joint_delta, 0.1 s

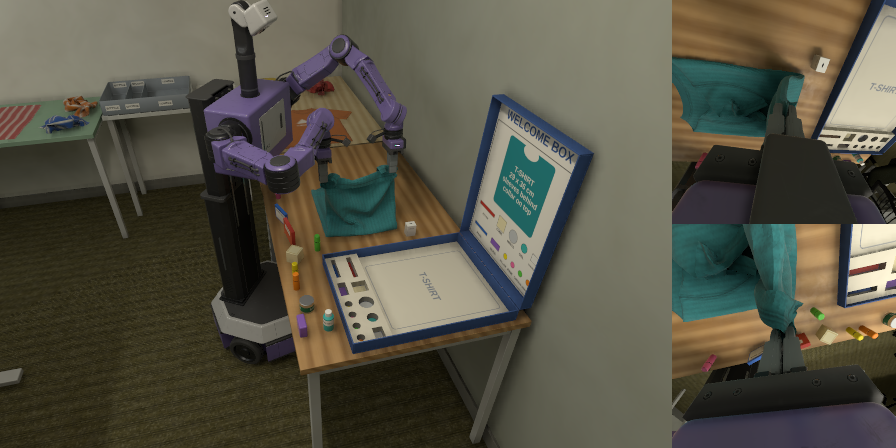R joints 92 31 94 127 49 122 22, 337 -52 232, 6 -9 -99, 53 -84 11, 7. L joints 131 14 37 88 -22 -64 90, 555 95 231, 6 -9 -99, 54 -84 11, 7. Torso joints 736. Base. Camera 832 -1353 1056, -26 76 -59, 95 32 0

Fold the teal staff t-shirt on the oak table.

R479451478493472493545498 L501543486559446552495498 B500500500
